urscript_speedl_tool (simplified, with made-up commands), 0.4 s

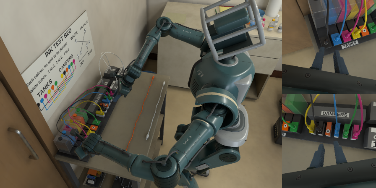R -170 891 863, -55 84 -4, -8 0 100, 25. L -282 899 543, -38 84 38, 72 0 70, 25. Base. Camera 986, -2 71 71, 100 3 0

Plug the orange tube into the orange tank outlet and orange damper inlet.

right: speedl(in_tool([-0.081, 0.098, -0.079, 0.21, -0.55, -0.43]), a=5)
right: rq_move(198)
left: speedl(in_tool([-0.030, 0.041, -0.059, -0.19, -0.52, 0.38]), a=5)
left: rq_move(198)
set_base([0.000, 0.000, 0.000])
